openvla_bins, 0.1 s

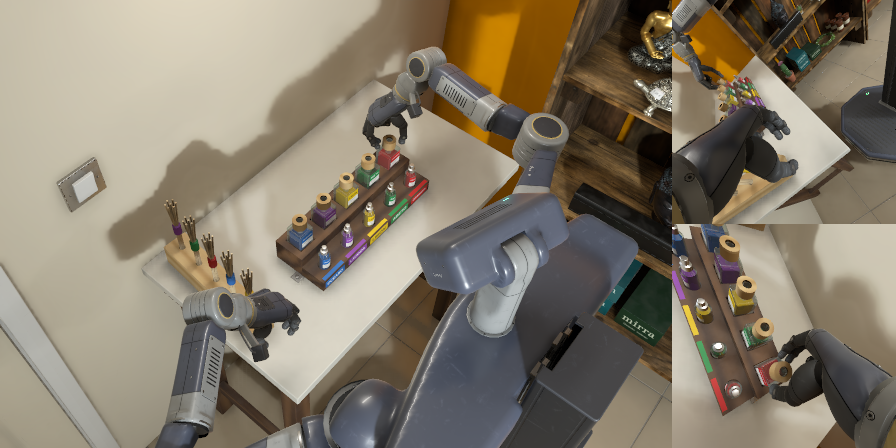R 127 -200 1707, 21 61 77, -97 6 22, 43, tips 15 18 125, 23 76 126, 6 76 125, -10 40 66, -21 39 60. L -116 217 1383, -1 60 80, -77 51 -39, 41, tips 15 -19 124, 24 -75 125, 6 -75 125, -10 -41 66, -21 -39 60. Base. Camera 1382, 1 -60 -80

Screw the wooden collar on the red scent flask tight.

128 128 128 129 102 94 115 128 128 128 128 128 128 128 128 128 128 128 128 128 128 128 128 128 128 128 128 128 109 128 128 128 128 128 128 128 128 128 128 128 128 128 128 128 128 128 128
